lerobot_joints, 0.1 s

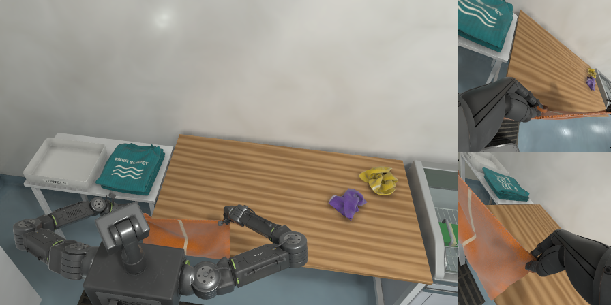R joints 98 66 -121 117 56 -35 49, 489 -223 229, -3 9 -100, 93 37 1, 0, tips 13 31 105, 19 43 106, 2 37 105, -10 38 102, -23 73 92. L joints 49 65 -77 100 127 -29 40, 477 167 209, -19 -95 -25, -81 1 58, 0, tips 10 -36 104, 18 -40 105, 4 -43 106, -11 -38 102, -24 -40 92. Torso joints 850. Base. Camera -454 -319 1651, 69 7 -72, 14 -99 3
{"right_j1.pos": 97.7, "right_j2.pos": 65.8, "right_j3.pos": -120.7, "right_j4.pos": 117.2, "right_j5.pos": 56.2, "right_j6.pos": -34.7, "right_j7.pos": 48.8, "right_grip.pos": 0, "right_thumb_x.pos": 13.3, "right_thumb_y.pos": 31.5, "right_thumb_z.pos": 104.9, "right_index_x.pos": 18.8, "right_index_y.pos": 42.9, "right_index_z.pos": 105.8, "right_middle_x.pos": 2.4, "right_middle_y.pos": 37.4, "right_middle_z.pos": 105.2, "right_ring_x.pos": -10.5, "right_ring_y.pos": 38.1, "right_ring_z.pos": 102.5, "right_little_x.pos": -23.5, "right_little_y.pos": 73.5, "right_little_z.pos": 92.2, "left_j1.pos": 48.9, "left_j2.pos": 65.0, "left_j3.pos": -77.0, "left_j4.pos": 99.6, "left_j5.pos": 126.6, "left_j6.pos": -28.9, "left_j7.pos": 39.8, "left_grip.pos": 0, "left_thumb_x.pos": 10.1, "left_thumb_y.pos": -35.6, "left_thumb_z.pos": 104.2, "left_index_x.pos": 18.4, "left_index_y.pos": -40.4, "left_index_z.pos": 105.0, "left_middle_x.pos": 3.9, "left_middle_y.pos": -42.9, "left_middle_z.pos": 105.6, "left_ring_x.pos": -10.5, "left_ring_y.pos": -38.1, "left_ring_z.pos": 101.7, "left_little_x.pos": -23.5, "left_little_y.pos": -40.4, "left_little_z.pos": 91.7, "t1.pos": 849.9, "forward.pos": 0.0, "left.pos": 0.0, "turn_left.pos": 0.0}

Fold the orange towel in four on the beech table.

{"right_j1.pos": 97.3, "right_j2.pos": 59.8, "right_j3.pos": -121.3, "right_j4.pos": 108.4, "right_j5.pos": 65.0, "right_j6.pos": -33.1, "right_j7.pos": 42.7, "right_grip.pos": 0, "right_thumb_x.pos": 17.6, "right_thumb_y.pos": 64.5, "right_thumb_z.pos": 86.7, "right_index_x.pos": 15.1, "right_index_y.pos": 23.2, "right_index_z.pos": 96.5, "right_middle_x.pos": 4.8, "right_middle_y.pos": 30.1, "right_middle_z.pos": 100.8, "right_ring_x.pos": -10.5, "right_ring_y.pos": 38.2, "right_ring_z.pos": 102.5, "right_little_x.pos": -23.3, "right_little_y.pos": 73.0, "right_little_z.pos": 92.5, "left_j1.pos": 47.0, "left_j2.pos": 60.5, "left_j3.pos": -74.1, "left_j4.pos": 92.6, "left_j5.pos": 128.9, "left_j6.pos": -30.3, "left_j7.pos": 33.8, "left_grip.pos": 0, "left_thumb_x.pos": 16.9, "left_thumb_y.pos": -67.0, "left_thumb_z.pos": 85.4, "left_index_x.pos": 14.9, "left_index_y.pos": -22.2, "left_index_z.pos": 95.8, "left_middle_x.pos": 4.2, "left_middle_y.pos": -32.7, "left_middle_z.pos": 100.0, "left_ring_x.pos": -10.5, "left_ring_y.pos": -38.9, "left_ring_z.pos": 101.7, "left_little_x.pos": -23.4, "left_little_y.pos": -41.1, "left_little_z.pos": 91.7, "t1.pos": 849.9, "forward.pos": 0.0, "left.pos": 0.0, "turn_left.pos": 0.0}
